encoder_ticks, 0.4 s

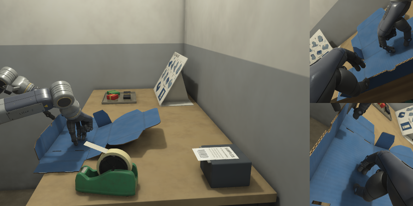R joints 11 45 -31 61 54 -82 -61, 561 -50 17, 1 1 -100, 21 98 2, 30, tips 16 27 123, 23 72 125, 6 73 125, -10 41 65, -22 39 59. L joints -32 4 -3 117 -33 -74 35, 458 68 81, 33 2 -94, -94 -8 -33, 28, tips 18 -32 123, 24 -74 126, 6 -74 125, -10 -40 66, -21 -39 60. Torso joints 530. Base. Camera 768 -1007 422, 8 96 -27, 100 -9 -1
2168,2557,1701,2745,2664,1119,1358,30,16,27,123,23,72,125,6,73,125,-10,41,65,-22,39,59,1683,2089,2015,3375,1670,1203,2448,28,18,-32,123,24,-74,126,6,-74,125,-10,-40,66,-21,-39,60,530,0,0,2048

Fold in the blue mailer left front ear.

2167,2545,1697,2726,2656,1134,1344,38,15,20,125,24,73,125,6,73,125,-10,41,65,-21,39,59,1797,2082,2109,3481,1891,1157,2198,40,15,-20,124,24,-75,126,6,-75,125,-9,-40,66,-21,-39,60,529,0,0,2048
